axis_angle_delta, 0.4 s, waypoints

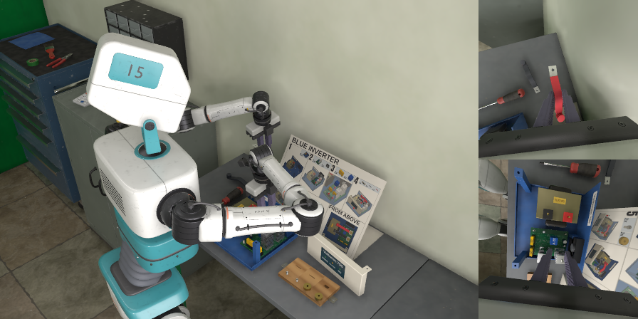R 423 -64 136, 12 3 -99, 98 16 12, 32. L 615 218 164, 17 14 -97, 98 0 17, 20. Base. Camera -339 -1123 1285, 43 69 -58, 84 -55 -4

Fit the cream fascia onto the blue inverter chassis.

right position: 4.0 -8.2 1.3; rotation: 0.07 -0.96 -0.28 9.5; gripper: 5.0
left position: -4.9 -3.7 -0.1; rotation: 0.05 0.28 -0.96 33.3; gripper: 0.0
base: 0.0 0.0 0.0
